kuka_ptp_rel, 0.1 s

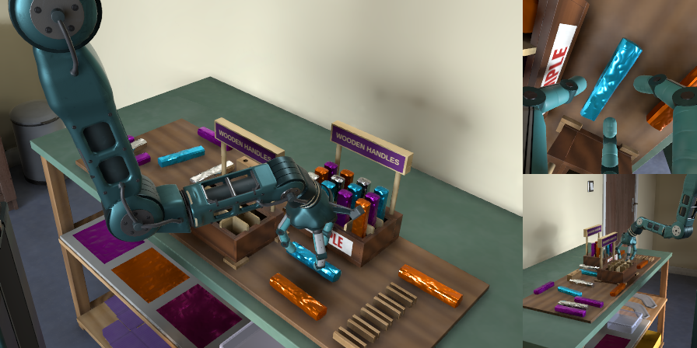R joints -6 5 92 21 -54 151, 491 79 62, 11 6 -99, -87 -48 -12, 64, tips 0 -40 153, 35 20 153, -35 20 153. Torso joints 787. Base. Camera 141 -757 834, 23 81 -55, 97 -26 2

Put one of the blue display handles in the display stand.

PTP_REL {A1 -0.06, A2 0.07, A3 -1.53, A4 0.39, A5 1.38, A6 -0.63}
